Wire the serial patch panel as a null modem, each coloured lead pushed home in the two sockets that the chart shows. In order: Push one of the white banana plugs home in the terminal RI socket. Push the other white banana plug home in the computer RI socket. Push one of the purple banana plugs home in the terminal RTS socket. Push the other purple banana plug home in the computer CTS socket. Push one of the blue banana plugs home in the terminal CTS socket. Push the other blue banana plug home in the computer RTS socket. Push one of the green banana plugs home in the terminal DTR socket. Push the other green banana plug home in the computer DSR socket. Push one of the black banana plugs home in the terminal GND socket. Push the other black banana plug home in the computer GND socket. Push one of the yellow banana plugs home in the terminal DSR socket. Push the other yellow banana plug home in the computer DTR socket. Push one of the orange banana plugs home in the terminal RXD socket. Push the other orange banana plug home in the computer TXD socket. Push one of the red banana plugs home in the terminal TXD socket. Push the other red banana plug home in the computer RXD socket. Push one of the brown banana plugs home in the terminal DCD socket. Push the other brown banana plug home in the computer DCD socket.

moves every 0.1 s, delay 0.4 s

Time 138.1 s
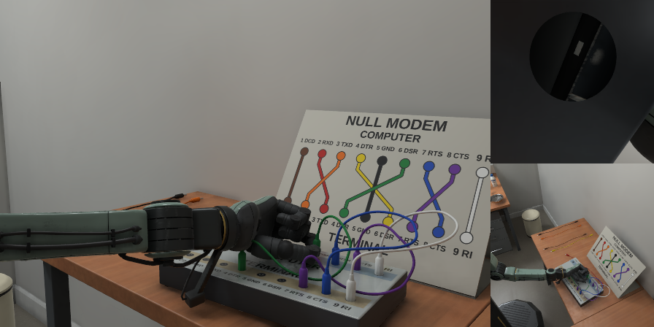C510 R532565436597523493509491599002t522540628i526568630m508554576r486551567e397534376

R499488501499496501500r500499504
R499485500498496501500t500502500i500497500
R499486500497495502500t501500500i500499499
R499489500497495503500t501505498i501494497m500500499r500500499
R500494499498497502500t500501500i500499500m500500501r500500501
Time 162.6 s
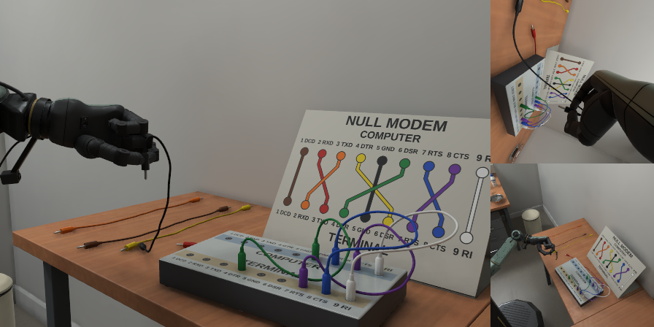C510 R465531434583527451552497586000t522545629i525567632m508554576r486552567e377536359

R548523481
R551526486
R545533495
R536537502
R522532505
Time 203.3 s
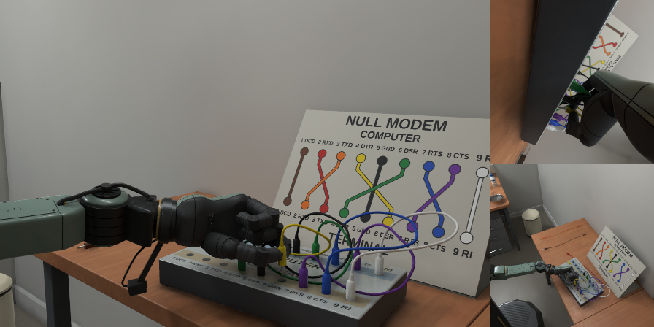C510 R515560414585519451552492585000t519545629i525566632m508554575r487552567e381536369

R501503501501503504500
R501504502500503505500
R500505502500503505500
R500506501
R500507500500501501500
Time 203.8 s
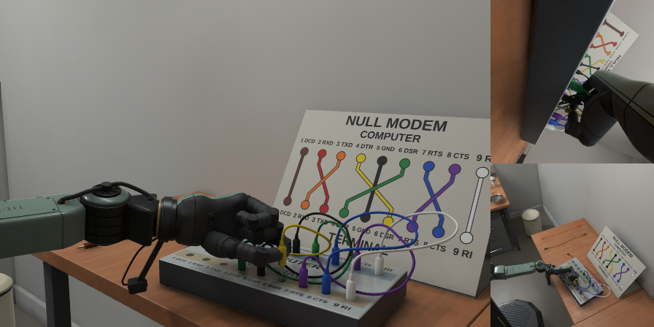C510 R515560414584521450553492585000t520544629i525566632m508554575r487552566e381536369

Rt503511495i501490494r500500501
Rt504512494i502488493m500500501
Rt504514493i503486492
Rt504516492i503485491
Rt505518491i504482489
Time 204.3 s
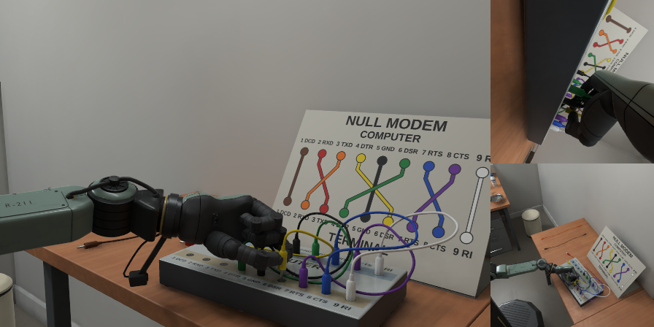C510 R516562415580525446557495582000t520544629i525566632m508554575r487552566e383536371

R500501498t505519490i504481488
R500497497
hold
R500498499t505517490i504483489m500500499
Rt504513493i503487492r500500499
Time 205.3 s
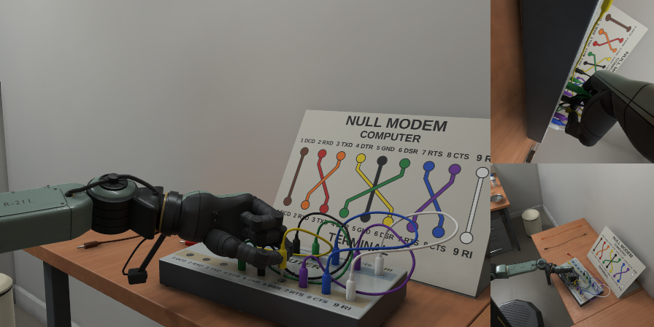C510 R515562414580526446557495582000t521544629i526566632m508554575r487552567e383536371

R499505500
Rt503512494i502489493
Rt504514493i503487492
Rt504515492i503485491
Rt504517491i503484490
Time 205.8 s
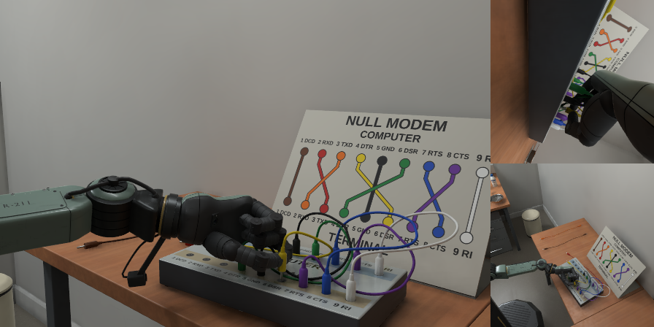C510 R515563414580526446557495582000t520544629i525566632m508554575r487552567e383536370

R499502499t504518490i502482488
Rt504519489i502481487
hold
hold
R500506500
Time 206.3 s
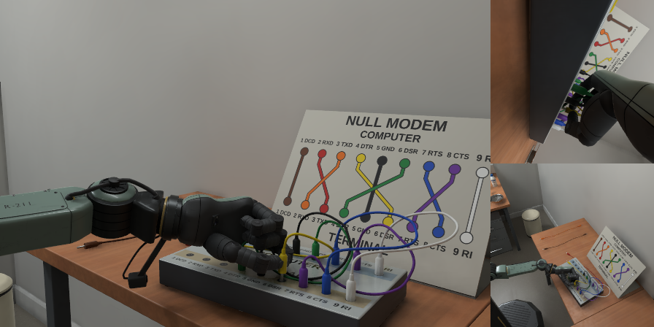C510 R516563414580526446557495582000t521544629i527566632m508554575r487552567e383536371

R499510500
R499509499
R499506499i503482488
R499504499t504514492i502488491m500499503r500498503
R499502499t503507497i500495496m500499507r500497508
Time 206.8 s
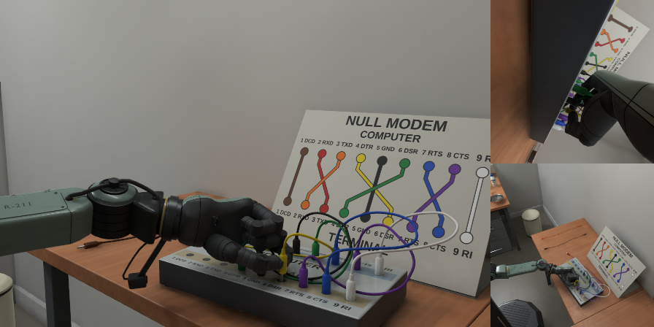C510 R516564414580526446557495582000t520544629i525566632m508554575r487552567e383536371

Rt503499499i499504499m500498511r500499508
Rt502494500i498508499m500500510r500497508
Rt503493500i499509499m500500507r500499506
Rt501495500i499507499m500500506
Rt500499500i500502500m500501507
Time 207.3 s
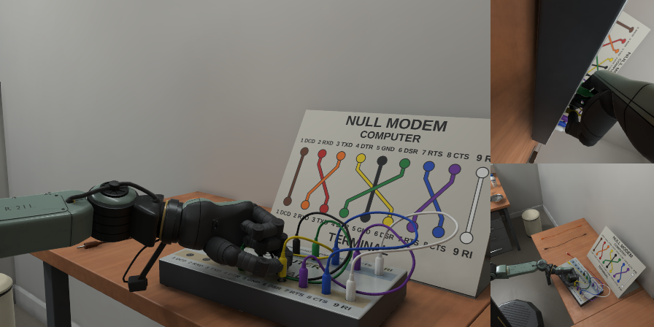C510 R515565414580527446557495582000t520544629i526566632m508554578r487550570e383536371

R502502499i500499500m500501508
R503496498m500501509
R504489498t500501500m500501505
R504486499t500501499m500501500
R503486499t500504498i500497499m500500496r500500498
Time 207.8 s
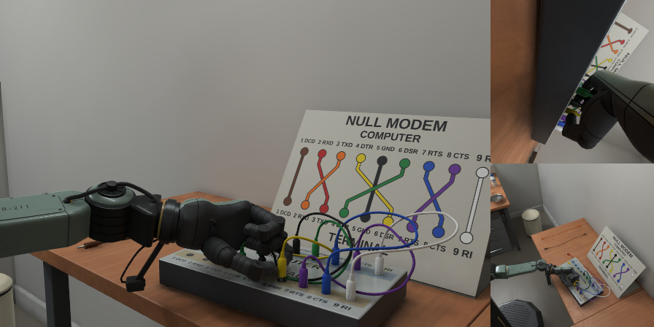C510 R515565414580526447556495582006t523538629i524576630m508552586r487549580e382536370

Rt500500499i500499500r500499500
R500497500t500503499i500496499m500500497r500500499
Rt500499501i500500501m500500499r500500501
Rt500503501i500497501
Rt500503501i501496501m500500501
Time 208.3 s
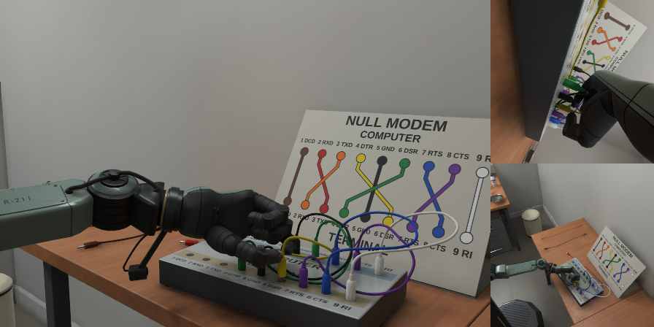C510 R516559413580526446557496582004t522540628i524574630m508553591r487549580e383536370

Rt500504500i501495500
Rt500504500i501495500
Rt500504500i500495500
Ri500495500
Rt500504500i501495499
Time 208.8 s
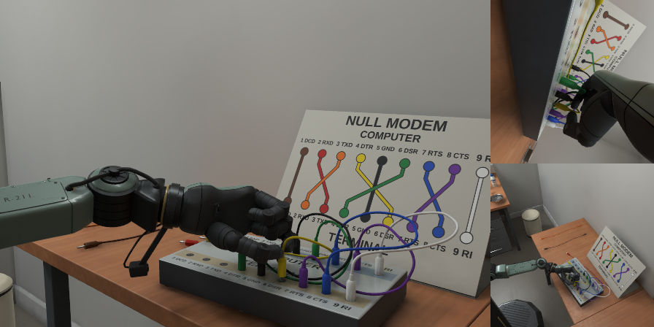C510 R516559413580526446557496582000t522543629i524570631m508552589r487548580e383536370

Rt500505499i501494498
R500503500i501497499
R500507500t500505497i501494497m500500499r500500499
R500511500t501511493i502488493m500500496r500500497
R500514500t503517489i503483488r500500496
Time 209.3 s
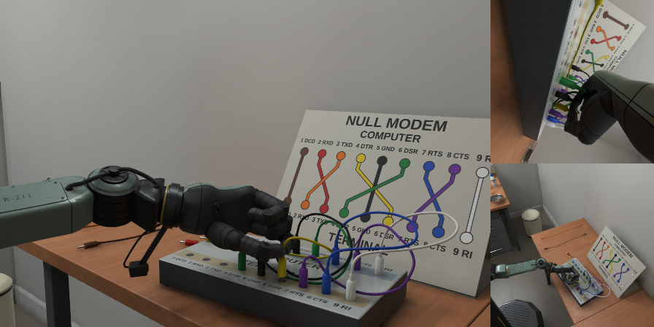C510 R516558413580526446557495582000t523546629i525564632m508553590r487548580e383536370

R499514499t503518489i503482488m500500496
R499512499t503515491i503485490m500500496r500500497
Rt503514492m500500496r500500497
Rt503515491m500500496r500500497
Rm500500496r500501497
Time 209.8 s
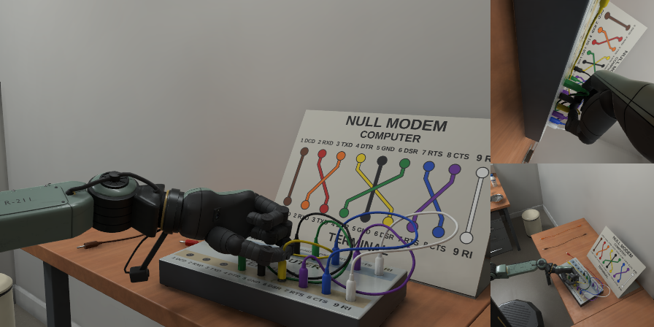C510 R516561414580525446557495582000t521548629i526563631m508553586r487549577e383536371

R500506499t503513492i503487491m500500498r500500498
R500500499t502504496i501496495m500500503r500500502
R500497499t501494500i499506499m500500507r500499507
Rt501491500i499510499m500500505
R498498501t501497501i499504501r500500505
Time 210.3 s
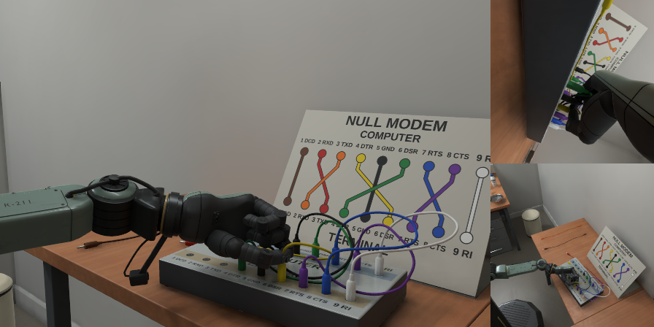C510 R516562414580525446557495582000t521548629i525563631m508553581r487549573e383536371

R495496503t501497501i500504501m500500503
R491490506t500496500i499504500
R488481508t500495500
R487476510502500503500m499500502
R487476513505499508500i500501500
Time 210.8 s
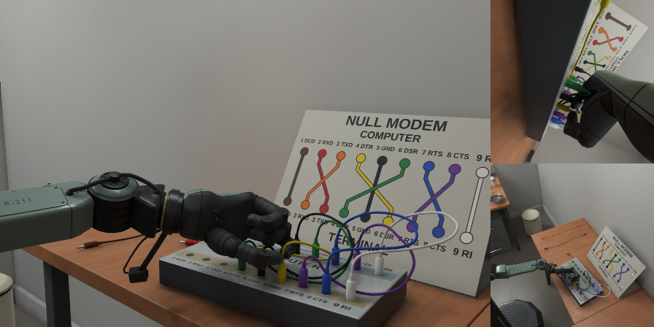C510 R516561413580526446557496582001t522542628i524571630m508553585r487548579e383536370

R487478515506499512500
R489485515507498516500
R493494515509497519500
R496498514511497520500
R496498515512497522500
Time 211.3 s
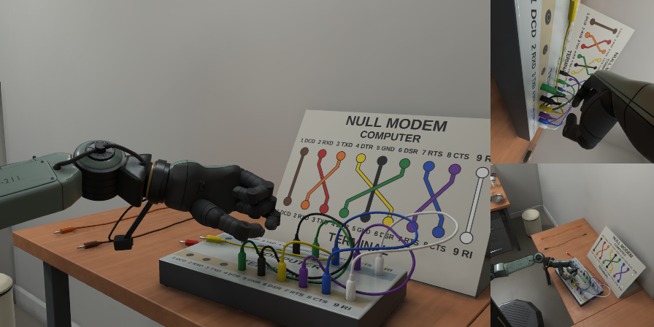C510 R509551419579532448556496583007t522538629i524575630m508552589r487548579e381536369

R496497515512497523500
R496498515512497524500
R496499515512497524500
R497499515512497523500
R497500514512497523500
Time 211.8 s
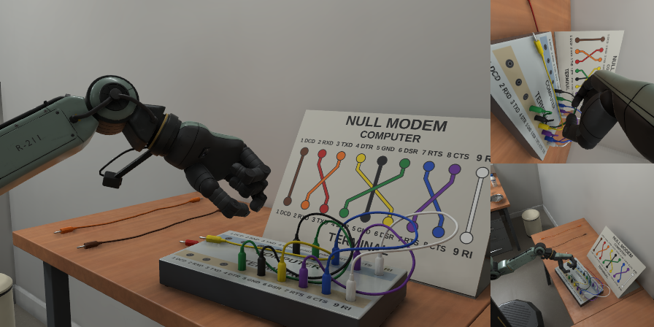C510 R504548428564566461552500585007t522538629i524575630m507552589r487548579e389536375

R497501514512497524500
R497501514511497524500
R498502515511497524500
R497508517512498523500
R495517519512498522500
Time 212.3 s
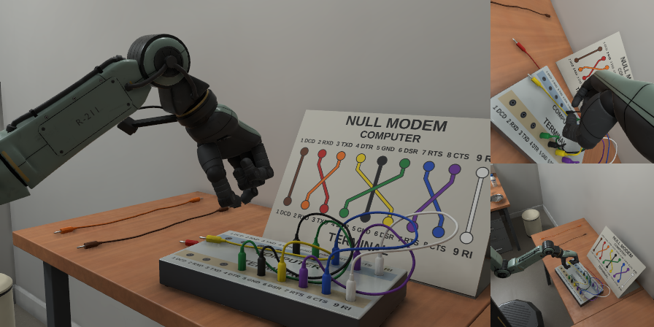C510 R500549437530594482546502589007t522538629i524575630m507552589r487548579e406532382

R494521519510498519500
R495521516507499514500
R496516510504499508500
R498507504
hold
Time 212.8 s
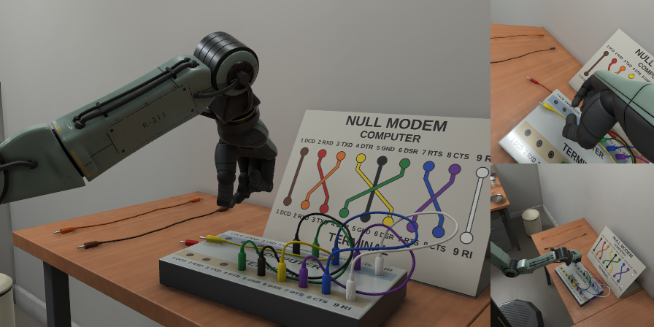C510 R496553448487599504539501592007t522538629i524575630m507552589r487548579e421526385

hold
hold
R495510503
R490518505500501501500
R487521506
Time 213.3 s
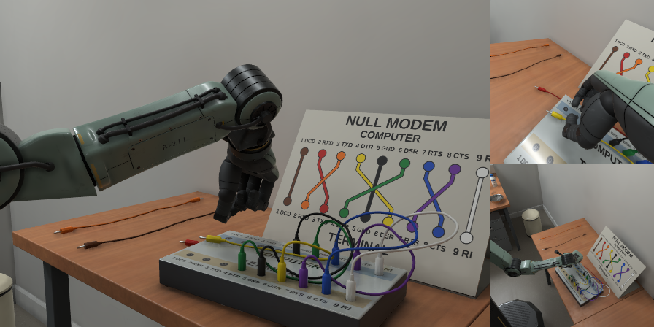C510 R494559453473596511537500593007t522538629i524575630m507552589r487548579e424524386

R488521505501500501500
R493518503
R498513501
R499508500
hold
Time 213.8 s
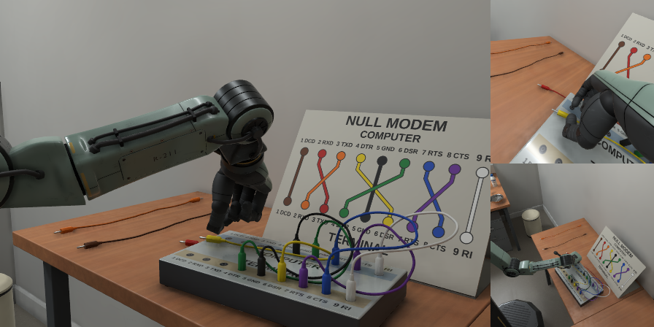C510 R490565455472596511538500593007t522538629i524575630m507552589r487548579e421526386

hold
Rt500501501i500499500
Rt500504501i500495500
hold
hold
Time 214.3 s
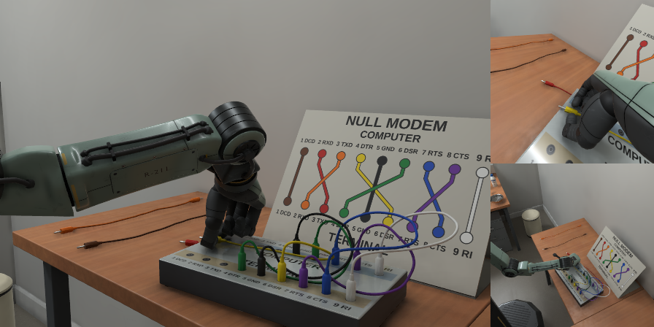C510 R488571455472595512538500593006t522538628i524575630m507552589r487548579e419527385

Rt500502500i501495500
hold
Rt500498501i500500501
Rt500504498i500496497m500500499r500500499
Rt501510495i502490494m501500496r500500496
Rt502516492i503485491
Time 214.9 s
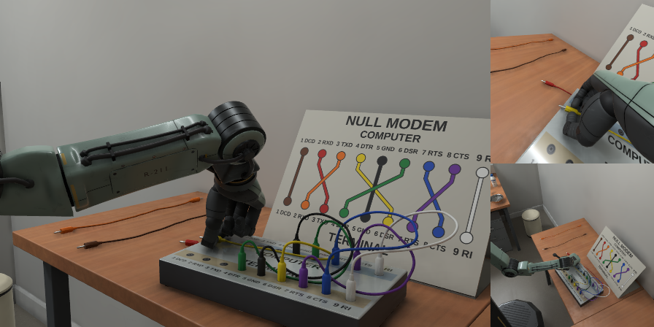C510 R488571455472595512538500593001t523542628i524570631m507552589r487548579e419527385

Ri503487492m500500496r500500496
R500501500t502516493i502486493m500500496r500500497
Rm500500496r500500497
Rt502516492m500500496r500501497
Ri499486492m500500496r500501497
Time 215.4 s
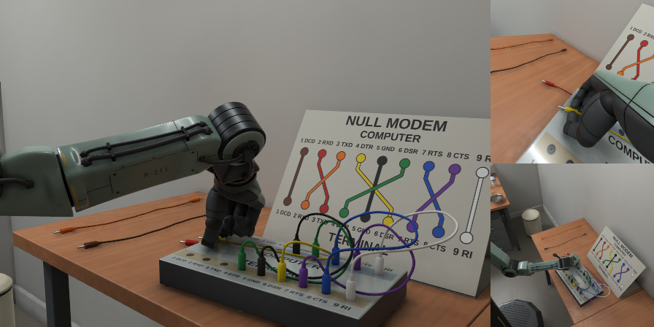C510 R488571455472595512538500593000t523543627i525567629m508552586r487548576e419527385

R500500500500500499500
R501489499499499496500m500500497r500501497
R502477498498499492500
R506471495497498485500t503514493i500487493m500501497r500501497
R511472491496496479500t503516492i501486492r500501498
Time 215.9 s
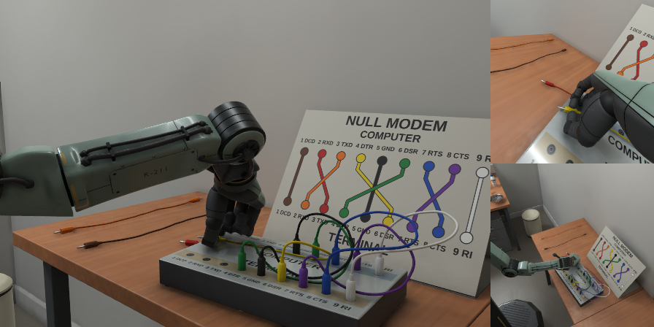C510 R488571455472595512538500593000t523543628i528566630m508553580r487549572e419527385

R515475489496496477500r500502499
R517478488496496477500
R517479487496496476500
R516479487495496476500
R517479487495496476500
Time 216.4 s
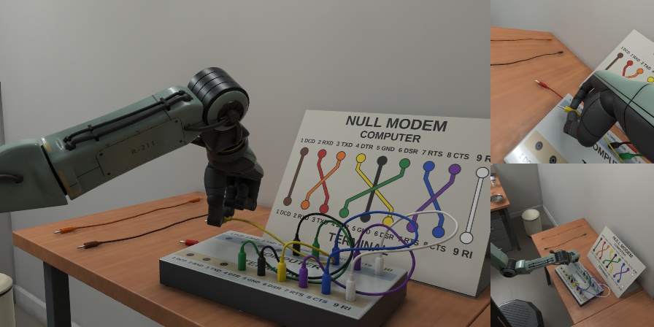C510 R492560453494600507534496594000t523544628i525567630m508553576r487551568e415528384

R517480488496496476500
R517481487496496476500t503514492i503487492m500501500
R517482487496497476500i503486492
R518482487496497476500i503487492
R519482486495496475500i501486491
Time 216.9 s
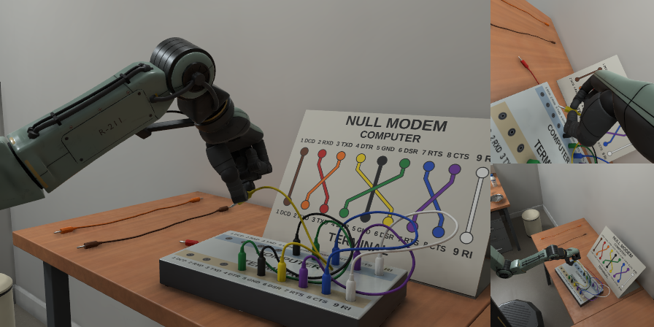C510 R504547445539592500523490597000t523544628i525567630m508554576r487552567e408531382

R523484483495496475500t502513493i500488492
R529486480496496476500t503515491i496487491
R538493475497497479500t503513493i499488493
R543500472497497482500t504515492i502487492
R537510480497498486500t503516491i503486492
